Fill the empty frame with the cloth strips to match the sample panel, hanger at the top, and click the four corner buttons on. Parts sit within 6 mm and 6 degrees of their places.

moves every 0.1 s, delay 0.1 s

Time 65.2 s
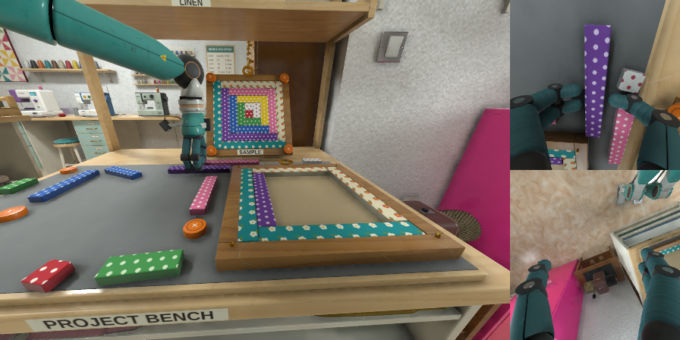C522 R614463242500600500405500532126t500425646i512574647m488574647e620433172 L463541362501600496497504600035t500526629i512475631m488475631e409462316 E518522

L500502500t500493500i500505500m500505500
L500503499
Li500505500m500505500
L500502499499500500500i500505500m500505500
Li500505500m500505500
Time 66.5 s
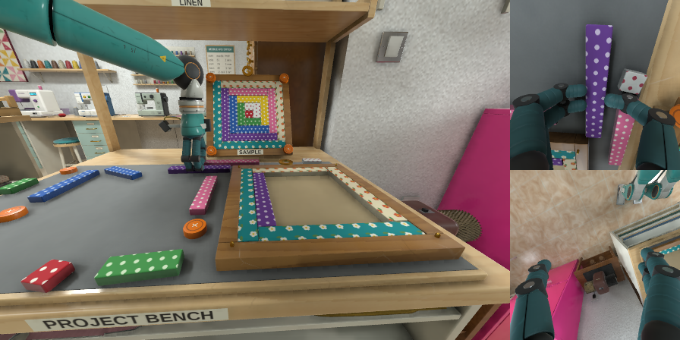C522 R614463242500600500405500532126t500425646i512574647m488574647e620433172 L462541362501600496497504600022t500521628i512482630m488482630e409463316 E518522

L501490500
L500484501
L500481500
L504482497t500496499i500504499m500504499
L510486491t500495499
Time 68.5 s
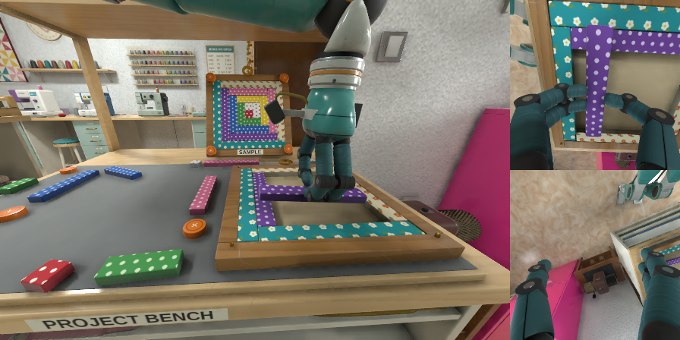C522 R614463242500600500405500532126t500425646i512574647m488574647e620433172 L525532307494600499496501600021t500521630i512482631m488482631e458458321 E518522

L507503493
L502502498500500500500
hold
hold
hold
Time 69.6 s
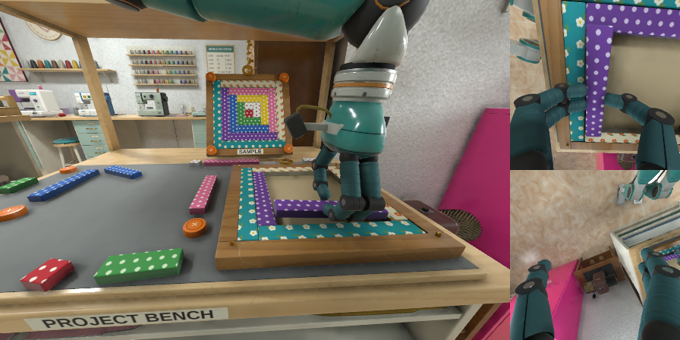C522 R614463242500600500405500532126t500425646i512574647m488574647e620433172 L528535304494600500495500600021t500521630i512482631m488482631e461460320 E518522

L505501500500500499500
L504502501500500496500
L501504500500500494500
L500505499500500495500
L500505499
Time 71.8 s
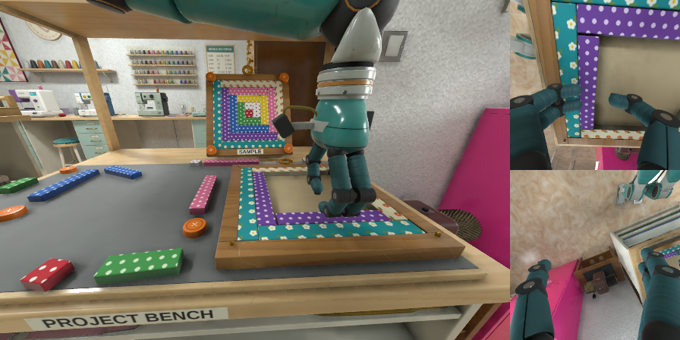C522 R614463242500600500405500532126t500425646i512574647m488574647e620433172 L523533313501600500495500600035t500527629i512475631m488475631e450459322 E518522

L469501547
L468500548499501501500
L468500548
L469500547
L468500548499500500500e484499498
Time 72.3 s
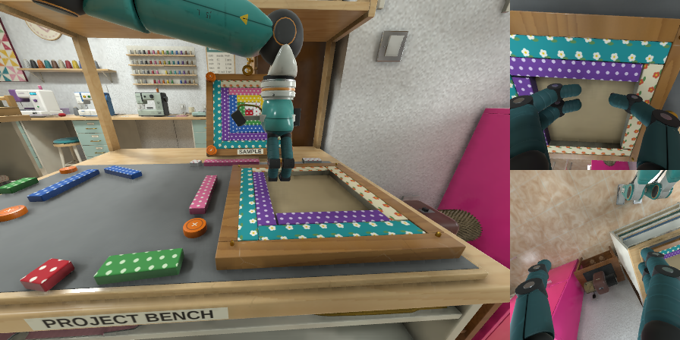C522 R614463242500600501405500532126t500425646i512574647m488574647e620433172 L506534340501600498496502600035t500527629i512475631m488475631e435460322 E518522

L468500548
L469500548
L468503548500500500500
L470503547499500500500
L475505538
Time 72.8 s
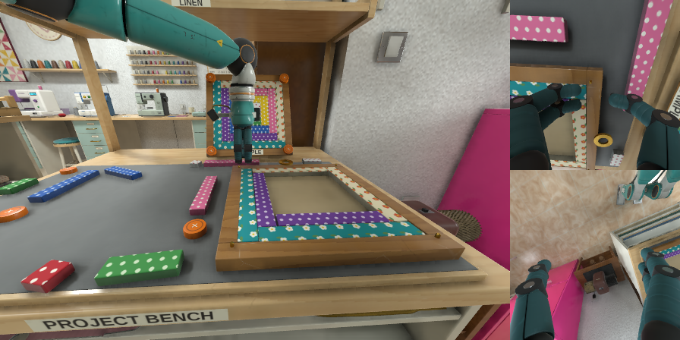C522 R614464242500600500405500532126t500425646i512574647m488574647e620433171 L489535367501600496496505600035t500527629i512475631m488475631e432463322 E518522

L482507527
L490506516
L496504507
L498502503
hold
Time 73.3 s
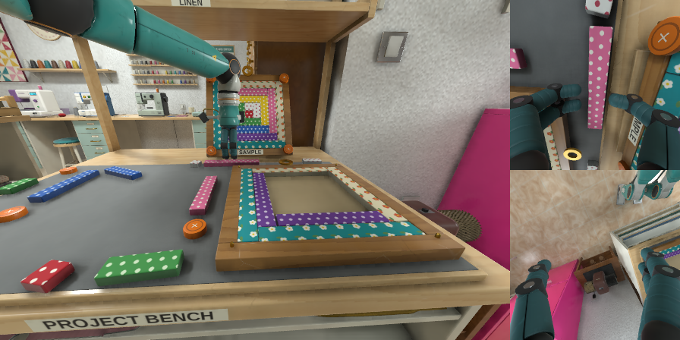C522 R614463242500600500405500532126t500425646i512574647m488574647e620433171 L484537375501600495497505600035t500527629i512475631m488475631e435466322 E518522

hold
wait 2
L501505500
L501510501
L500510500
L500506500
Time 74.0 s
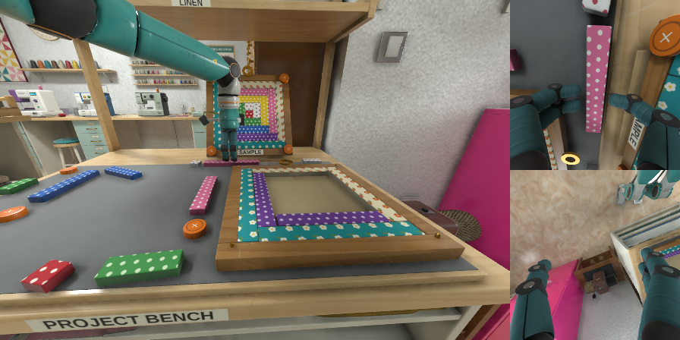C522 R614464242500600500405500532126t500425646i512574647m488574647e620433171 L484540375501600496496504600035t500527629i512475631m488475631e435467322 E518522

hold
L501501500
hold
hold
Lt500494500i500504500m500504500
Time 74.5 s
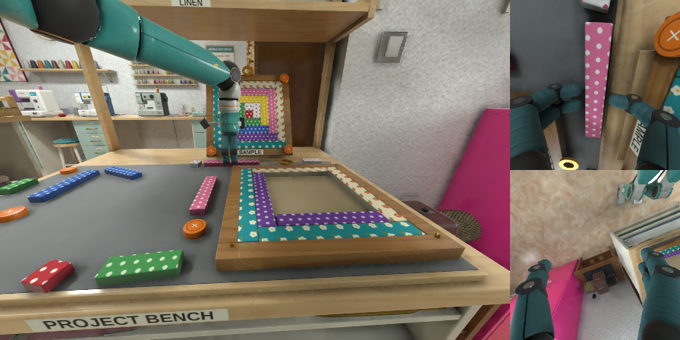C522 R614463242500600500405500532126t500425646i512574647m488574647e620433171 L484541375501600496496504600035t500527629i512475631m488475631e436468322 E518522

L500501499t500493500i500505500m500505500
Li500505500m500505500
Li500505500m500505500
Li500505500m500505500
Lt500502499i500501499m500501499
Lt500500499i500501499m500501499
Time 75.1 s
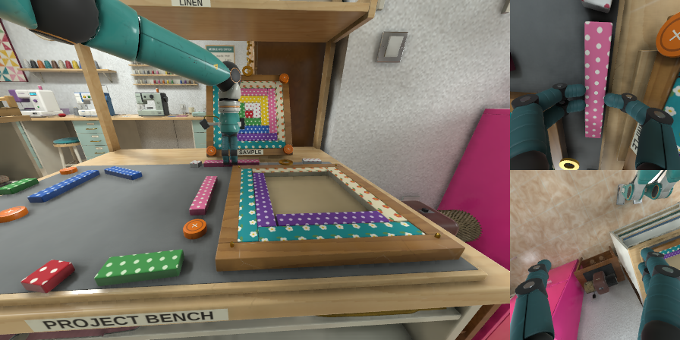C522 R614464242500600500405500532126t500425646i512574647m488574647e620433172 L484541375501600496496504600024t500522629i512481631m488481631e435468322 E518522

hold
Lt500497499i500503499m500503499
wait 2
L500495501
L500489500t500497499
L504483497500503501500m500502499
L511481492500508501500t500497499i500503499m500503499
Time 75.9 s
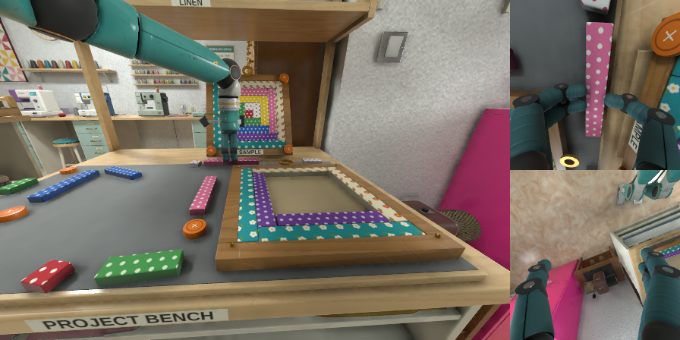C522 R614463242500600500405500532126t500425646i512574647m488574647e620433171 L484538375501600496497504600022t500521629i512482630m488482630e435466322 E518522

L524482483500517501500t500496498
L537485474500527501500t500495498i500504499m500504499
L546492468501533501500
L548498466501535501500
L549500464501536501500i500505498m500505498
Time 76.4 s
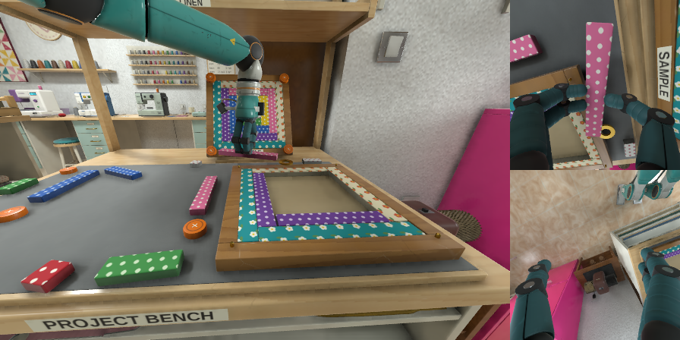C522 R614464242500600500405500532126t500425646i512574647m488574647e620433172 L501531362497600498540503591021t500520629i512482630m488482631e443462322 E518522

L550500464501536500500
L550500465501536500500
L550500465501536500500e535497495
L550500464502536499500
L547500466502535499500
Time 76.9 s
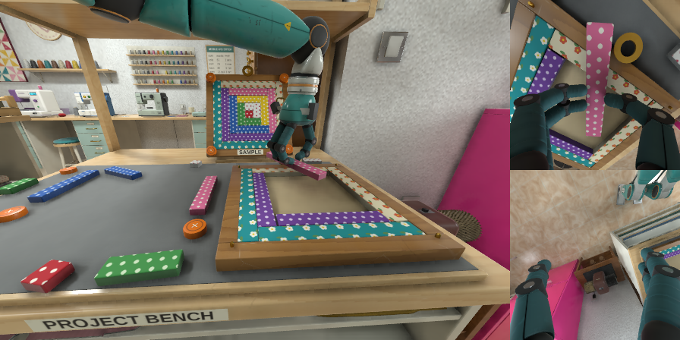C522 R614463242500600500405500532126t500425646i512574647m488574647e620433172 L528531342497600503590502544021t500521630i512482630m488482630e461461320 E518522

L539502472501529499500
L528505480501520499500
L516506488500512499500
L507504494500506500500
hold
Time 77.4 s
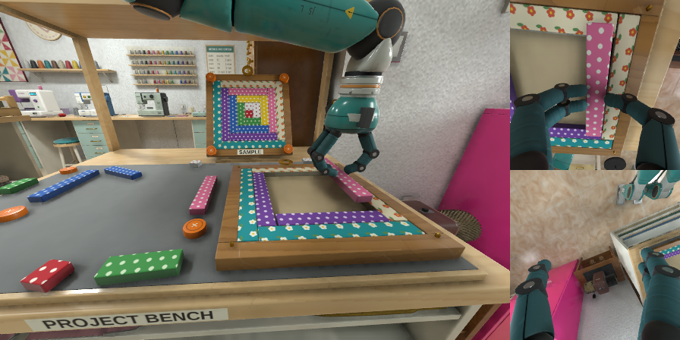C522 R614463242500600500405500532126t500425646i512574647m488574647e620433172 L544533330500600505600500504021t500521630i512482630m488482630e472463317 E518522

L501500500
hold
hold
hold
L500502501
L500504501500499499500
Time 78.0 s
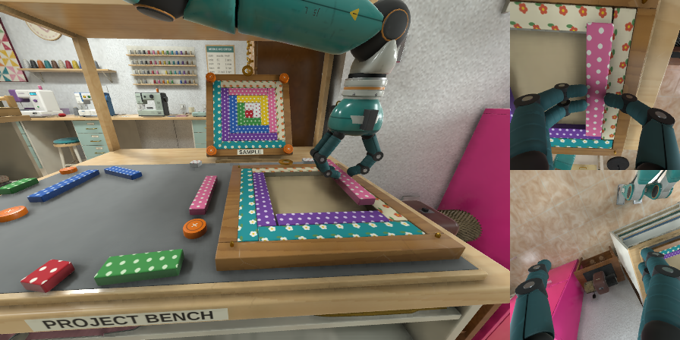C522 R614463242500600500405500532126t500425646i512574647m488574647e620433172 L545533330500600506600500504021t500521630i512482630m488482630e472463316 E518522

L500505500
L500505499
L500504496
L500502494
L500502496497500500500
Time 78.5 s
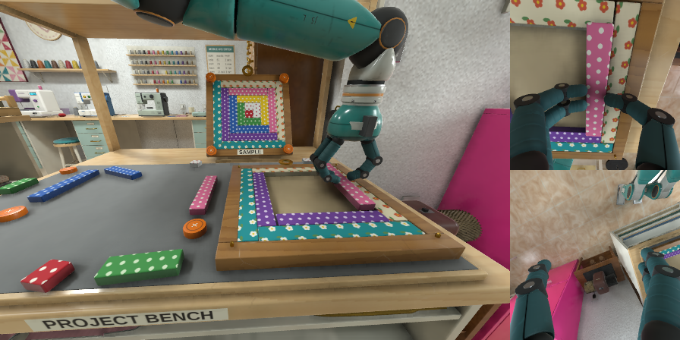C522 R614463242500600500405500532126t500425646i512574647m488574647e620433172 L545536329500600506600499505021t500521630i512482630m488482630e472464317 E518522

L500503499494500500500
L501505501495500500500
L501506502
L502505502
L502503501
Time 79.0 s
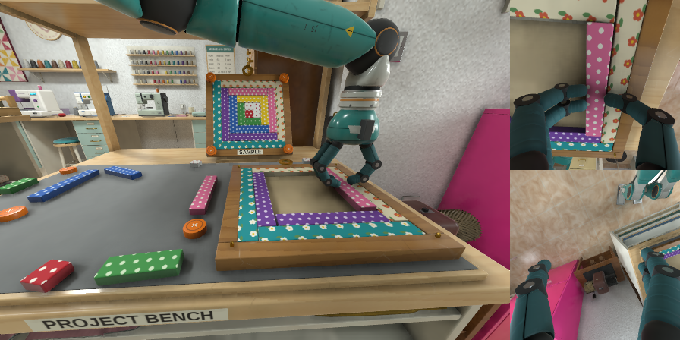C522 R614463242500600500405500532126t500425646i512574647m488574647e620433172 L545538329500600499600500505021t500521630i512482630m488482630e473467316 E518522

L501502501
hold
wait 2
Lt500497499i500502499m500502499
L500501500t500501500i500501500m500501500
Lt500502500i500498500m500498500
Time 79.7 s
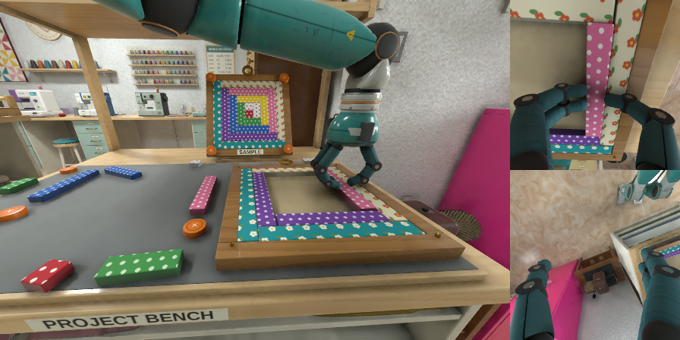C522 R614463242500600500405500532126t500425646i512574647m488574647e620433172 L546539329500600500600500505021t500521630i512482630m488482631e473467316 E518522

L500500500t500503500i500497500m500497500
L500495500t500505500i500495500m500495500
L499490500t500506500i500494500m500494500
L495488500t500503500i500495500m500495500
L488490500500500499500
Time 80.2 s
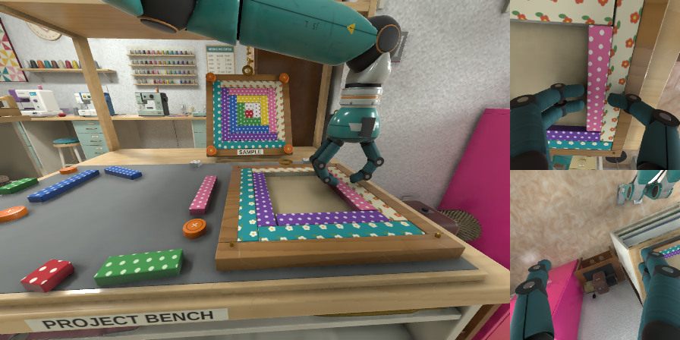C522 R614463242500600500405500532126t500425646i512574647m488574647e620433172 L544535329501600500600499505034t500527629i512476631m488476631e472465317 E518522

L473495500
L458499500500501498500
L448500500500501498500
L443500499500500498500
L443500499499500498500
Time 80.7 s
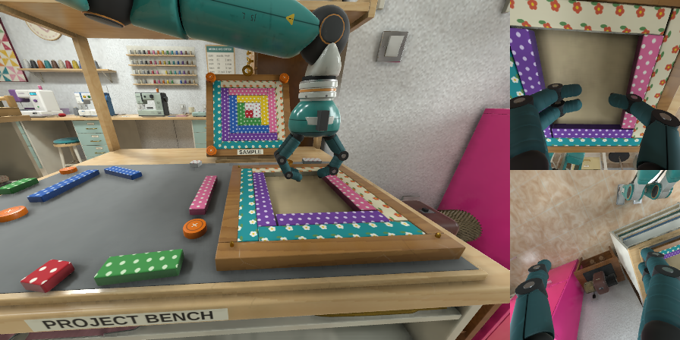C522 R614463242500600501405500532126t500425646i512574647m488574647e620433171 L522534329504600501600496504034t500526630i512475631m488475631e446463322 E518522

L442500500499500498500
L442500500500500498500e442492492
L442500499500501498500e443491487
L442502499499501498500e444493482
L445505500499500498500e449495479
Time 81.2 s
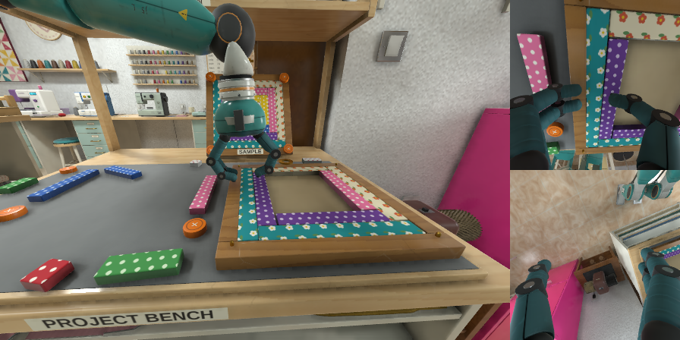C522 R614463242500600501405500532126t500425646i512574647m488574647e620433171 L490534330509600501600491503034t500526630i512475631m488475631e413459317 E518522

L455508500
L467509499500500499500
L480506500
L491503500
L497501500
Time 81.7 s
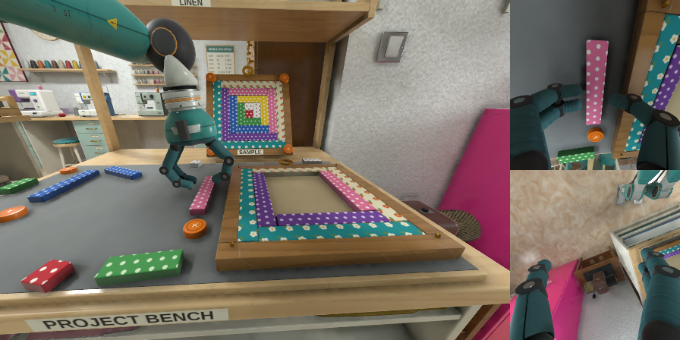C522 R614463242500600500405500532126t500425646i512574647m488574647e620433171 L474538330511599501599489503034t500526630i512475631m488475631e399458310 E518522

L499501500
hold
hold
hold
L500507500
L500514501499500500500
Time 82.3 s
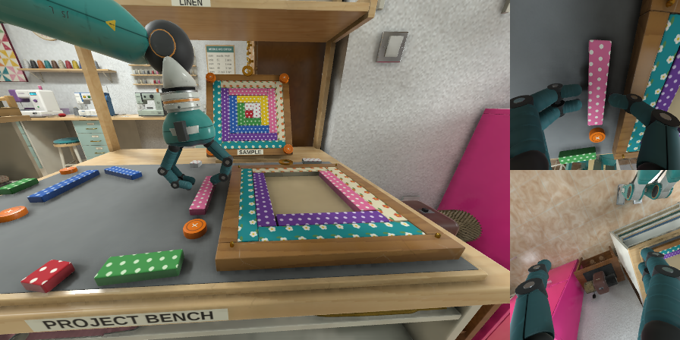C522 R614463242500600500405500532126t500425646i512574647m488574647e620433172 L474539330511599501599489504034t500526630i512475631m488475631e399459310 E518522

L500512500
L500505500
hold
L498500500
hold
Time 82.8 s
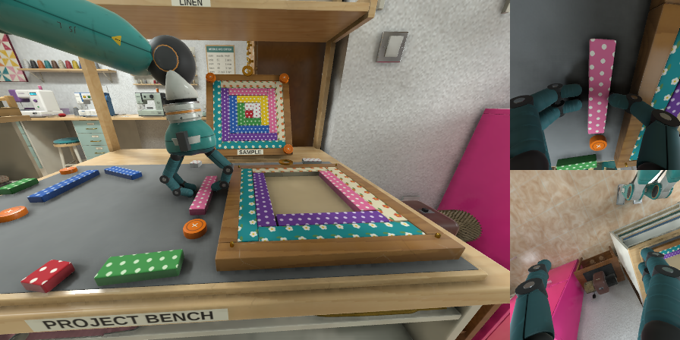C522 R614463242500600500405500532126t500425646i512574647m488574647e620433172 L473542330511599500599489504034t500526629i512475631m488475631e399460310 E518522

L498500500
hold
hold
hold
L501500500500500507500t500493500i500505500m500505500
L502499500500500512500
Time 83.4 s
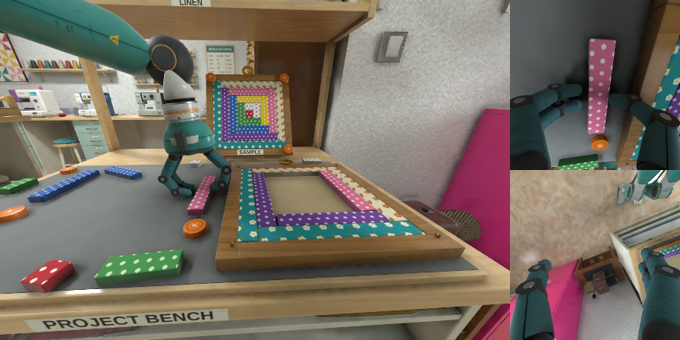C522 R614463242500600500405500532126t500425646i512574647m488574647e620433172 L473542330509600500599491504034t500526629i512475631m488475631e401460311 E518522

L504498501500500511500t500499500i500505500m500505500
L503499501500500507500i500505500m500505500
Lt500502500i500501500m500501500
Lt500499499i500501499m500501499
Lt500496499i500501499m500501499
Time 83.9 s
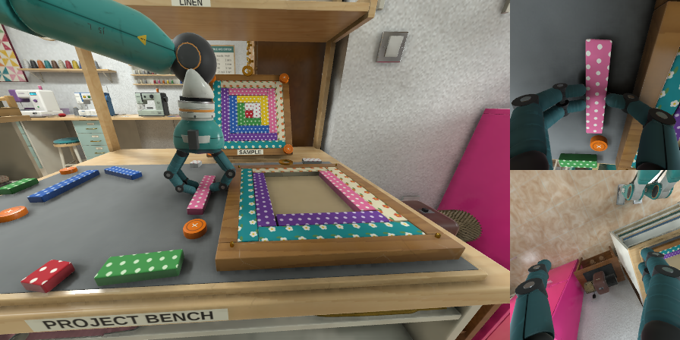C522 R614463242500600500405500532126t500425646i512574647m488574647e620433172 L474542330496600500600504504025t500523629i512481631m488481631e407461315 E518522

Lt500496498i500502498m500503498
hold
Lt500496499i500504499m500505499
hold
Lm500504499
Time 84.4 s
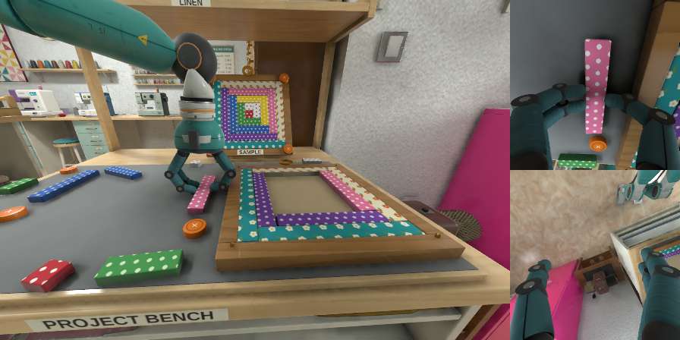C522 R614463242500600500405500532126t500425646i512574647m488574647e620433172 L474542330496600500600504504022t500521629i512481630m488481630e407461315 E518522

L500500500t500496499i500504499
L500495500t500495498m500505498
L500490500i500505498
L503484501500497500500
L509480503500492500500e505490502
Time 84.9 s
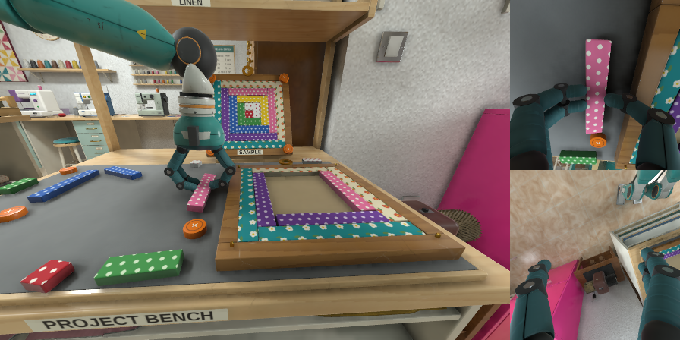C522 R614463242500600500405500532126t500425646i512574647m488574647e620433172 L474537330496600500600504505022t500521629i512482630m488482630e407459314 E518522

L519481506500483500500e517491507
L529486509501474500500e524495510
L535492512502467500500
L538497513502465500500
L539500513502464500500
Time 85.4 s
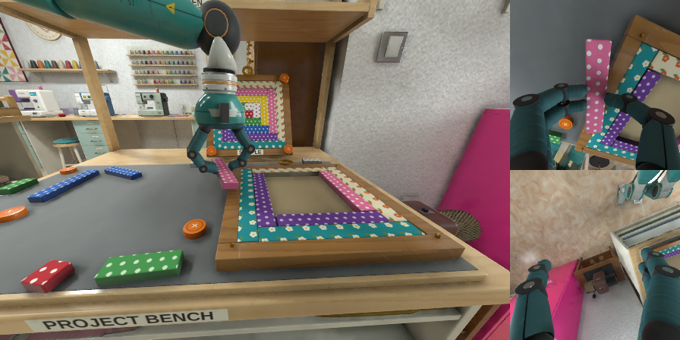C522 R614464242500600500405500532126t500425646i512574647m488574647e620433171 L488531334496600499588504547022t500521630i512482630m488482630e421458319 E518522

L539500513503464500500
L539500512503464501500
L539500513503464501500
L540500513502463500500e543501502
L538501512502465501500
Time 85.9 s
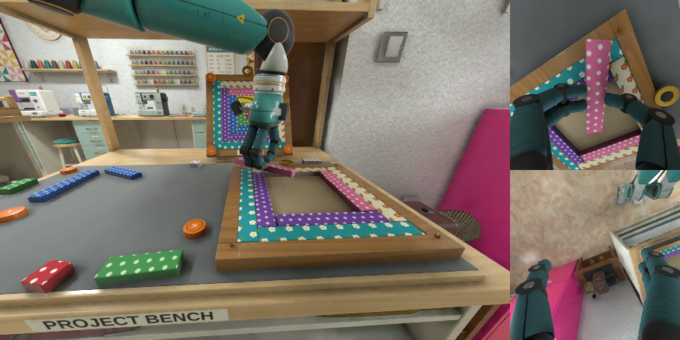C522 R614464242500600500405500532126t500425646i512574647m488574647e620433172 L510531341495600500538502592022t500521630i512482630m488482630e444460322 E518522

L531503510502471501500
L522505507502479501500
L513505505501487500500
L506503502501494500500
hold
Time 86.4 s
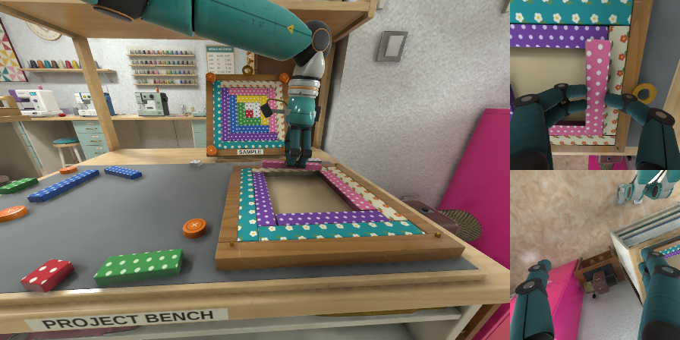C522 R614463242500600500405500532126t500425646i512574647m488574647e620433172 L523533345493600500496500600022t500521630i512482630m488482630e458462321 E518522

hold
L500500501
hold
hold
hold
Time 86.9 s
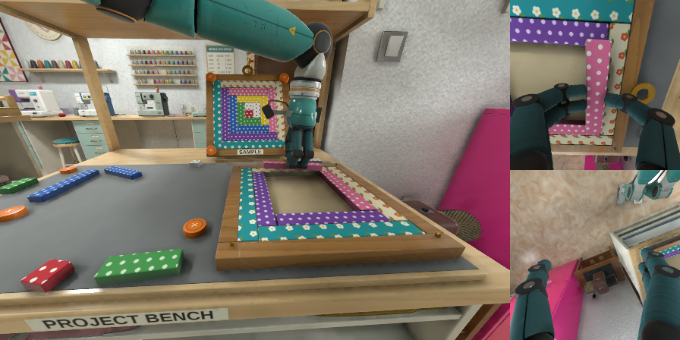C522 R614463242500600500405500532126t500425646i512574647m488574647e620433172 L523533345493600500496500600022t500521630i512482630m488482630e458462321 E518522

L501503499499499499500
L501505499
L501506499500499500500
L501505500
L503504500
L505502500500500499500
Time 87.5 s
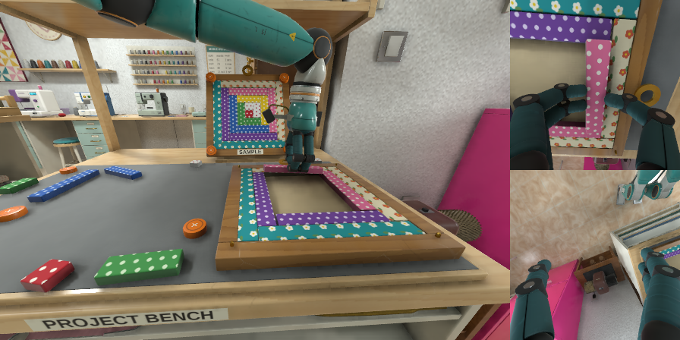C522 R614463242500600500405500532126t500425646i512574647m488574647e620433172 L524535345493600499495500600022t500521630i512482630m488482630e459464321 E518522

L504502500500500496500
L501504501500500493500
L500505501500500494500t500494497i500503500m500503500
L499505501
L499505502
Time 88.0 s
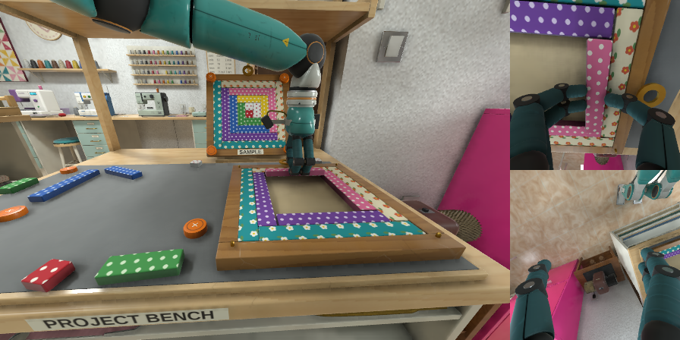C522 R614463242500600500405500532126t500425646i512574647m488574647e620433172 L524537345501600499495501600022t500521630i512482631m488482631e455465321 E518522

hold
L500502501
hold
L500500500
hold
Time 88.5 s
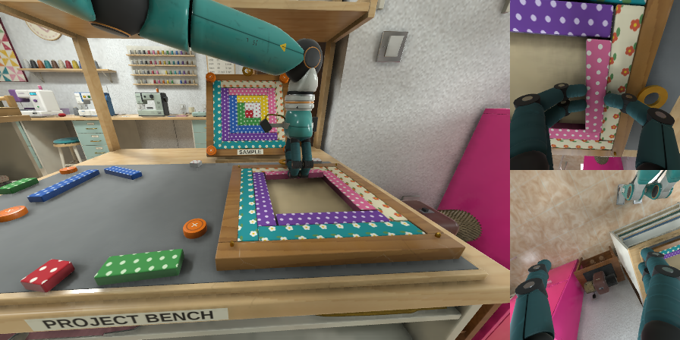C522 R614463242500600500405500532126t500425646i512574647m488574647e620433172 L524539346501600499495501600022t500520630i512482631m488482631e455466321 E518522

hold
L500501500t500497498i500502499m500502499
Lt500499500i500501500m500501500
Lt500501500i500499500m500499500
L500500500t500503500i500497500m500497500
L500496500t500505500i500496500m500496500
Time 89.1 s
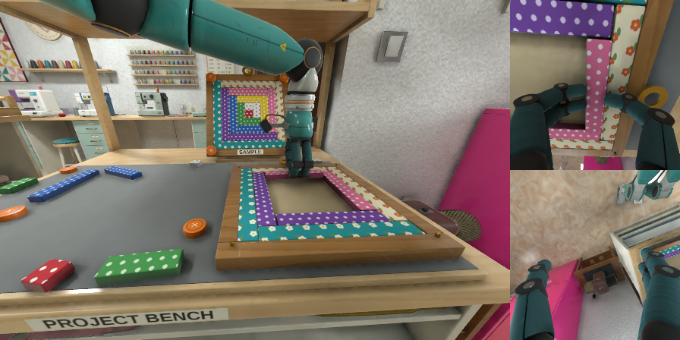C522 R614463242500600500405500532126t500425646i512574647m488574647e620433172 L524539346501600499495501600023t500521630i512481631m488481631e455466321 E518522

L499490500t500507501i500494500m500494500
L494488500500502500500t500504500
L487490500500505500500
L471494499500510500500i500499499m500499499
L455498498499515500500
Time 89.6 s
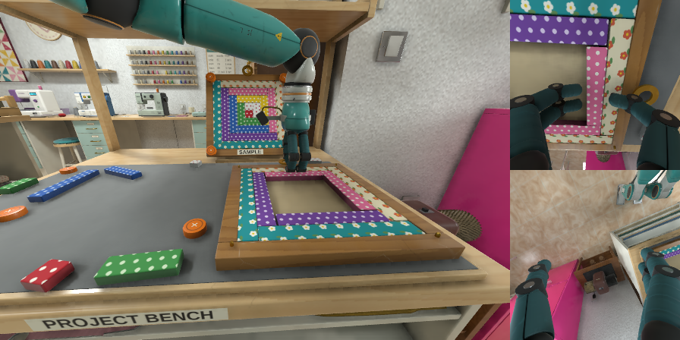C522 R614463242500600500405500532126t500425646i512574647m488574647e620433172 L518534346501600500503500600035t500527630i512475631m488475631e447463322 E518522

L444501497499519501500
L440501497499521501500
L439500497499521500500
L440500497499521500500
L439500497499522501500e449491482
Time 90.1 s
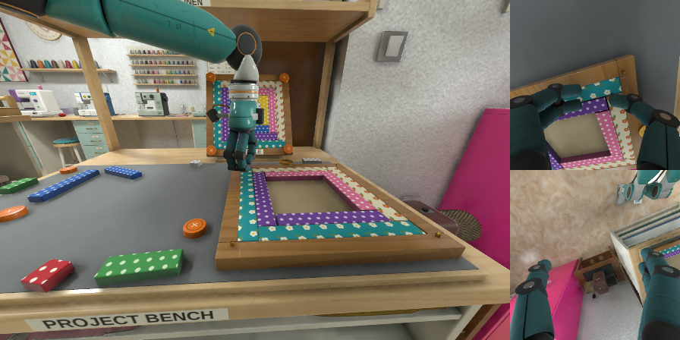C522 R614463242500600501405500532126t500425646i512574647m488574647e620433172 L488534345501600499537501593035t500527630i512475630m488475630e417460318 E518522

L440499497499522501500e453488479
L439500497499521501500
L439500497499521501500
L439500497499521501500
L439500497499522501500
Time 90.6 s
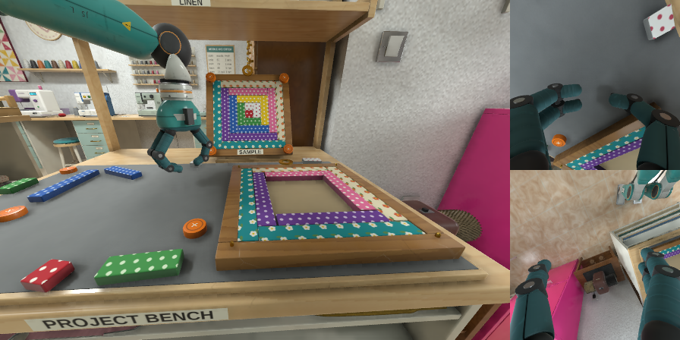C522 R614463242500600501405500532126t500425646i512574647m488574647e620433172 L451534343499600498574502568035t500527630i512475630m488475630e392455305 E518522

L439500496500522501500
L439500497500521501500
L439500497499522501500
L440500497499522501500
L440502497500521500500
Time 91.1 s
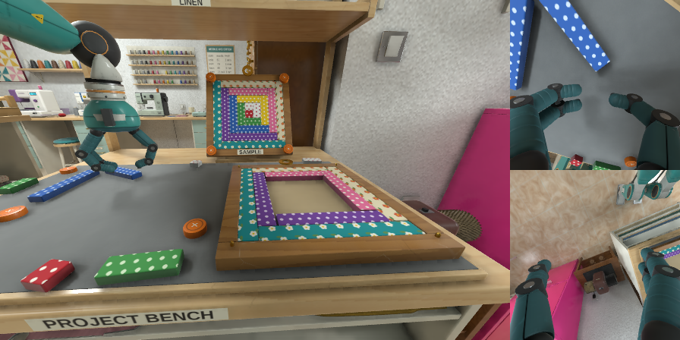C522 R614463242500600501405500532126t500425646i512574647m488574647e620433172 L418534342497600499595503532035t500527630i512475630m488475630e377449288 E518522

L441504497500521500500
L452506497500517501500
L465507498500513501500
L479506499500508500500
L490504500500504500500
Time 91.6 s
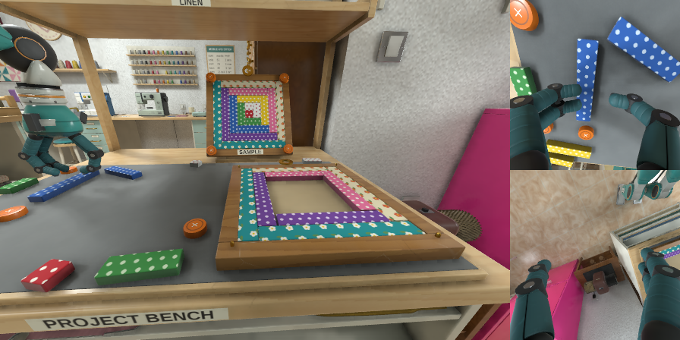C522 R614463242500600500405500532126t500425646i512574647m488574647e620433172 L395537341496600500600504506035t500527630i512475630m488475630e372446279 E518522

L497501500
hold
hold
L500500500
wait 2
L500506500
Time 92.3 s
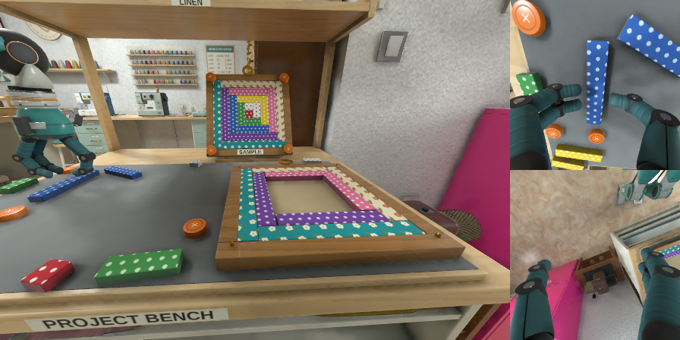C522 R614463242500600500405500532126t500425646i512574647m488574647e620433172 L394537341497600500600503503035t500527630i512475630m488475630e372446279 E518522

L500511500500499501500
L500510500
L500506500
hold
hold
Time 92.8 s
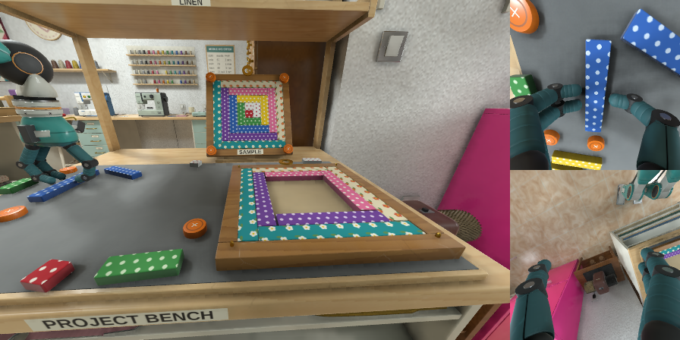C522 R614463242500600500405500532126t500425646i512574647m488574647e620433172 L394541341496600500600504504035t500527630i512475630m488475630e372447280 E518522

hold
L500501500t500494500i500505500m500505500
hold
L500501500
Lt500497500i500505500m500505500
Lt500498500i500505500m500505500
Lt500502500i500501500m500501500
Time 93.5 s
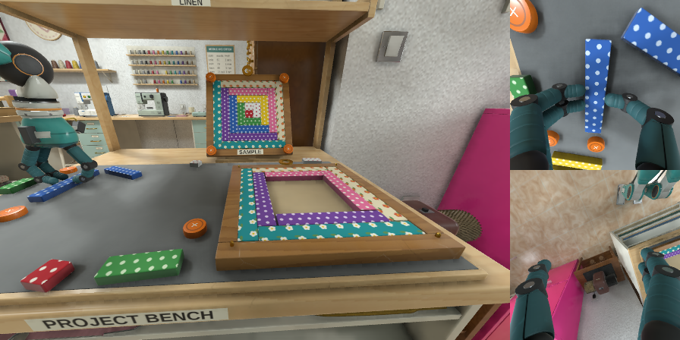C522 R614463242500600500405500532126t500425646i512574647m488574647e620433172 L394541341496600500600504504023t500522630i512481631m488481631e372447280 E518522

Lt500500498i500501499m500501499
L500501500t500499498
Lt500496498i500503499m500503499
Lt500497499
hold
Lt500497500
L500499500
L500495500
L501490500i500503499
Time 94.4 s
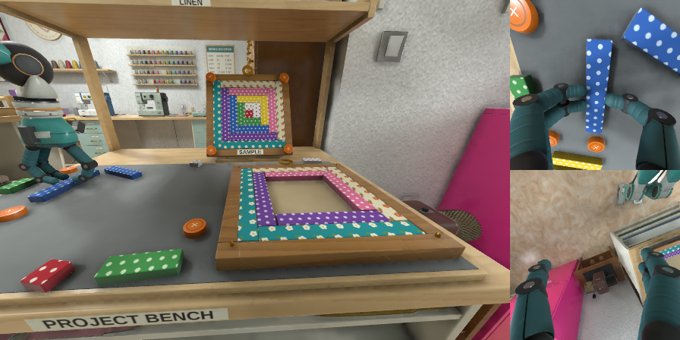C522 R614463242500600500405500532126t500425646i512574647m488574647e620433172 L394541341496600500600504504022t500521629i512482630m488482630e372447280 E518522

L505484500
L513480499t500496498i500504499m500503499
L530481496t500495498m500504499
L545485495501500499500
L556491494t500494497i500505498m500505498
